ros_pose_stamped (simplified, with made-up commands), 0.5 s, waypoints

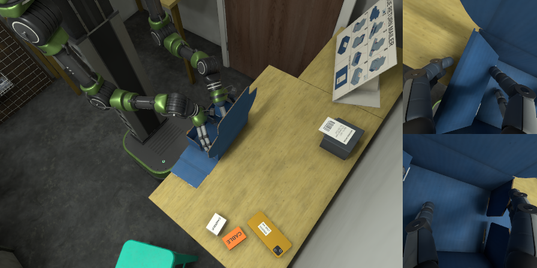R 573 -21 867, 67 -8 -74, 32 -87 38, 126, tips 0 -75 146, 12 75 147, -12 74 147. L 566 129 871, 50 18 -85, 40 -92 4, 70, tips 0 43 145, 12 -36 147, -12 -51 146. Base. Camera 1025 -412 1913, -42 30 -86, 75 64 -14
right_pose: {position: {x: 0.5735, y: -0.0206, z: 0.8668}, orientation: {x: 0.904, y: 0.225, z: 0.340, w: 0.126}}
right_gripper: {position: 0.1261}
right_thumb: {thumb_x: 0.0000, thumb_y: -0.0752, thumb_z: 0.1456}
right_index: {index_x: 0.0115, index_y: 0.0746, index_z: 0.1469}
right_middle: {middle_x: -0.0115, middle_y: 0.0740, middle_z: 0.1466}
left_pose: {position: {x: 0.5658, y: 0.1290, z: 0.8711}, orientation: {x: -0.939, y: -0.202, z: -0.275, w: 0.037}}
left_gripper: {position: 0.0698}
left_thumb: {thumb_x: 0.0000, thumb_y: 0.0433, thumb_z: 0.1454}
left_index: {index_x: 0.0115, index_y: -0.0364, index_z: 0.1468}
left_middle: {middle_x: -0.0115, middle_y: -0.0509, middle_z: 0.1465}
base: {forward: 0.0000, left: 0.0000, turn_left: 0.000}

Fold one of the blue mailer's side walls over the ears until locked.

right_pose: {position: {x: 0.5727, y: -0.0213, z: 0.8561}, orientation: {x: 0.904, y: 0.233, z: 0.332, w: 0.137}}
right_thumb: {thumb_x: 0.0000, thumb_y: -0.0806, thumb_z: 0.1426}
right_index: {index_x: 0.0115, index_y: 0.0673, index_z: 0.1487}
right_middle: {middle_x: -0.0115, middle_y: 0.0740, middle_z: 0.1461}
left_pose: {position: {x: 0.5925, y: 0.1351, z: 0.8532}, orientation: {x: -0.935, y: -0.011, z: -0.345, w: 0.081}}
left_gripper: {position: 0.0647}
left_thumb: {thumb_x: 0.0000, thumb_y: 0.0433, thumb_z: 0.1455}
left_index: {index_x: 0.0115, index_y: -0.0272, index_z: 0.1468}
left_middle: {middle_x: -0.0115, middle_y: -0.0506, middle_z: 0.1465}
base: {forward: 0.0000, left: -0.0002, turn_left: 0.000}
